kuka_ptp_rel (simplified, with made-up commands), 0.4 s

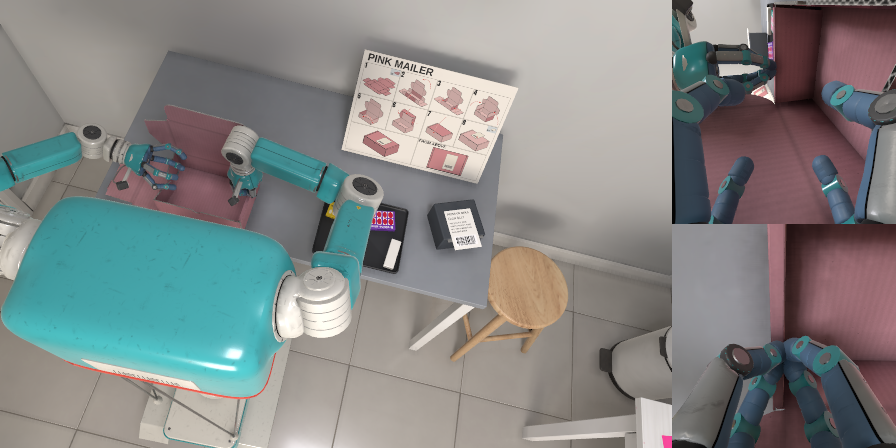R joints 63 21 -66 97 63 -96 39, 391 -36 88, 2 -1 -100, 73 68 1, 0, tips 0 -6 123, 7 0 125, 0 5 124, -7 0 123. L joints 29 55 -51 95 142 -51 -53, 391 149 107, -4 -97 -24, -71 20 -68, 71, tips 0 42 123, 43 0 123, 0 -43 123, -41 0 123. Torso joints 442. Base. Camera -205 -261 1256, 43 -2 -90, 18 -98 10

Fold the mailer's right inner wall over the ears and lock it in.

R: PTP_REL {A1 -0.04, A2 0.01, A3 -0.03, A4 0.18, A5 -0.05, A6 -0.04, A7 0.14}
R: SET_thumb({thumb_x 0.0, thumb_y 12.9, thumb_z -15.2})
R: SET_index({index_x -16.1, index_y 0.0, index_z -24.7})
R: SET_middle({middle_x 0.0, middle_y -15.1, middle_z -25.3})
R: SET_ring({ring_x 15.5, ring_y 0.0, ring_z -23.0})
L: PTP_REL {A1 0.00, A2 0.09, A3 0.02, A4 0.16, A5 0.01, A6 0.06, A7 0.06}
L: GRIP(73.2)
L: SET_index({index_x 1.1, index_y 0.0, index_z -0.1})
